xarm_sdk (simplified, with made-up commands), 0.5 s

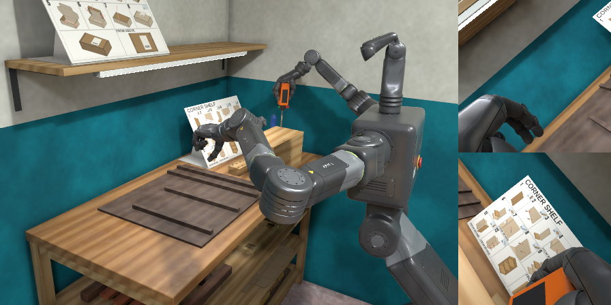R 549 -477 318, 7 0 -100, 93 35 7, 36, tips 4 21 123, 22 69 125, 5 74 126, -13 67 122, -28 68 109. L 497 269 272, 41 -11 -91, -88 23 -42, 38, tips 15 -20 124, 24 -73 125, 6 -73 125, -10 -40 66, -21 -39 60. Base. Camera -141 1244 689, 46 -82 -34, -86 -50 3
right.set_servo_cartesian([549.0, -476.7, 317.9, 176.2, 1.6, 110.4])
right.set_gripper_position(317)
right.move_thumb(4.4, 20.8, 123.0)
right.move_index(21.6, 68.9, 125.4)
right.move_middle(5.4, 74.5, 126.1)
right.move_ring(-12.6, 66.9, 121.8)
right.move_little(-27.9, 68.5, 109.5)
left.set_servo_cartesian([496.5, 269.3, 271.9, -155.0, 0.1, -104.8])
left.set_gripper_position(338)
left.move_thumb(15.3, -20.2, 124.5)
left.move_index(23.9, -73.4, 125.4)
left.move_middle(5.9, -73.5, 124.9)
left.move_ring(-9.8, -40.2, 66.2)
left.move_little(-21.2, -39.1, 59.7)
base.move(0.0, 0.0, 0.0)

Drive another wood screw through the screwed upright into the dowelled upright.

right.set_servo_cartesian([583.7, -393.0, 352.4, 176.6, 0.9, 109.5])
right.set_gripper_position(185)
right.move_thumb(9.3, 47.1, 116.2)
right.move_index(20.6, 54.0, 120.8)
right.move_middle(5.4, 63.7, 123.2)
right.move_ring(-12.0, 65.2, 120.7)
right.move_little(-27.8, 68.4, 109.4)
left.set_servo_cartesian([496.7, 270.3, 271.7, -155.1, 0.2, -104.8])
left.set_gripper_position(340)
left.move_thumb(15.4, -20.2, 124.5)
left.move_index(23.9, -73.6, 125.4)
left.move_ring(-9.9, -40.2, 66.8)
left.move_little(-20.5, -38.6, 59.8)
base.move(0.0, -0.1, 0.0)
